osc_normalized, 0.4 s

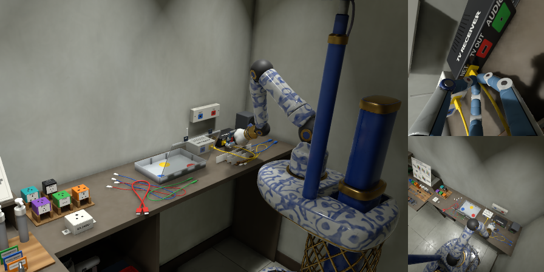R 606 -95 837, 82 5 -57, -57 -1 -82, 0, tips 0 -5 145, 9 4 146, -8 5 146. Base. Camera -657 1170 1556, 71 -61 -36, -64 -77 5

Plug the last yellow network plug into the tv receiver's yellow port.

[-0.039, -0.006, 0.006, 0.000, 0.000, 0.000, 0.75, 0.000, -0.077, 0.018, 0.077, 0.044, 0.026, -0.073, 0.041, 0.025, -0.002, 0.000, -0.001]
